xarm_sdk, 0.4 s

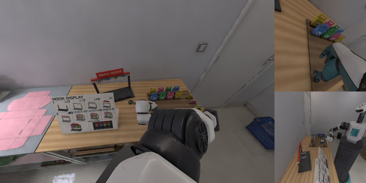R 170 -444 105, -18 -3 -98, 10 -100 1, 27, tips 15 17 124, 15 76 125, 6 43 74, -10 40 66, -22 39 59. Base. Head -56 46. Camera 34 -71 733, 39 -57 -72, -82 -57 0
arm.set_servo_cartesian([170.0, -444.0, 105.1, 179.2, 10.6, 5.3])
arm.set_gripper_position(243)
arm.move_thumb(15.2, 17.4, 124.2)
arm.move_index(15.4, 76.3, 125.0)
arm.move_middle(6.3, 43.5, 74.4)
arm.move_ring(-10.0, 40.3, 65.9)
arm.move_little(-21.7, 39.0, 59.4)
base.move(0.0, 0.0, 0.0)
head.move(-55.6, 46.0)

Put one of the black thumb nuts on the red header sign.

arm.set_servo_cartesian([85.0, -432.8, 73.6, 179.8, 15.0, -6.0])
arm.set_gripper_position(244)
arm.move_thumb(15.4, 17.3, 124.2)
arm.move_index(15.4, 76.4, 125.0)
arm.move_middle(6.2, 43.5, 74.9)
arm.move_ring(-9.4, 39.9, 66.2)
arm.move_little(-21.5, 39.1, 59.4)
head.move(-55.5, 45.9)
